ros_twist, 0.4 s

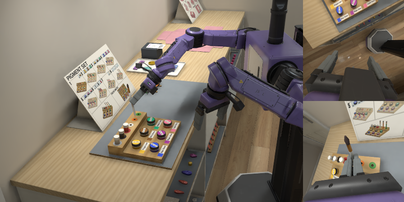R 678 64 144, 72 24 -65, -2 -93 -37, 7. L 404 396 232, 13 -22 -97, -86 -51 0, 94. Base. Camera 598 1388 885, 0 -87 -49, -100 4 -6

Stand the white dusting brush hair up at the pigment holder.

right_twist: {linear: {x: 0.020, y: 0.073, z: -0.017}, angular: {x: -0.65, y: -0.34, z: 0.33}}
right_gripper: {position: 0.005}
left_twist: {linear: {x: 0.000, y: 0.000, z: 0.001}, angular: {x: 0.00, y: 0.00, z: 0.00}}
left_gripper: {position: 0.094}
cmd_vel: {linear: {x: 0.000, y: 0.000}, angular: {z: 0.000}}
